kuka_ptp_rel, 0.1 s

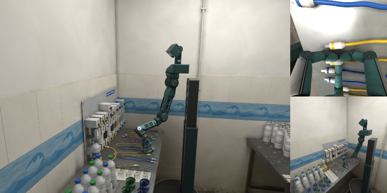R joints -32 10 67 40 -104 66, 270 209 0, -17 -3 -98, 84 -52 -13, 12, tips 0 -12 135, 10 6 134, -16 9 135. Torso joints 827. Base. Camera 140 1747 849, 11 -97 -20, -99 -11 1

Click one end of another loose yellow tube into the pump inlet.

PTP_REL {A1 -0.01, A2 -0.04, A3 -0.02, A4 -0.01, A5 0.05, A6 -0.03}
GRIP(0.5)
